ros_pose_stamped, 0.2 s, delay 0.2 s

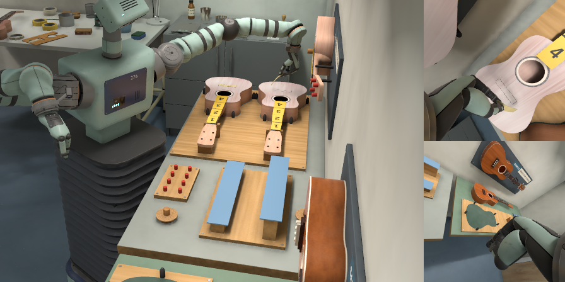R 382 -432 287, 0 0 -100, 97 -25 0, 0, tips 17 37 67, 15 39 104, 5 37 62. L 272 734 143, -55 -32 -77, -57 -53 63, 0, tips 13 -32 104, 14 -43 105, 5 -37 59. Base. Camera 1355 -1000 934, -57 66 -49, 75 66 2
right_pose: {position: {x: 0.3815, y: -0.4323, z: 0.2875}, orientation: {x: -0.791, y: -0.612, z: -0.002, w: 0.001}}
right_gripper: {position: 0.0000}
right_thumb: {thumb_x: 0.0173, thumb_y: 0.0371, thumb_z: 0.0673}
right_index: {index_x: 0.0149, index_y: 0.0387, index_z: 0.1041}
right_middle: {middle_x: 0.0051, middle_y: 0.0366, middle_z: 0.0624}
left_pose: {position: {x: 0.2723, y: 0.7336, z: 0.1434}, orientation: {x: 0.852, y: -0.396, z: -0.194, w: 0.281}}
left_gripper: {position: 0.0000}
left_thumb: {thumb_x: 0.0125, thumb_y: -0.0322, thumb_z: 0.1042}
left_index: {index_x: 0.0141, index_y: -0.0426, index_z: 0.1049}
left_middle: {middle_x: 0.0052, middle_y: -0.0366, middle_z: 0.0586}
base: {forward: 0.0000, left: 0.0000, turn_left: 0.000}

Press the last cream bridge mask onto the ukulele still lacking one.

right_pose: {position: {x: 0.3815, y: -0.4321, z: 0.2876}, orientation: {x: -0.791, y: -0.612, z: -0.002, w: 0.002}}
right_thumb: {thumb_x: 0.0173, thumb_y: 0.0372, thumb_z: 0.0670}
right_index: {index_x: 0.0146, index_y: 0.0404, index_z: 0.1053}
right_middle: {middle_x: 0.0052, middle_y: 0.0370, middle_z: 0.0622}
left_pose: {position: {x: 0.2732, y: 0.7322, z: 0.1376}, orientation: {x: 0.851, y: -0.399, z: -0.195, w: 0.281}}
left_thumb: {thumb_x: 0.0128, thumb_y: -0.0352, thumb_z: 0.1031}
left_index: {index_x: 0.0145, index_y: -0.0405, index_z: 0.1041}
left_middle: {middle_x: 0.0052, middle_y: -0.0366, middle_z: 0.0588}
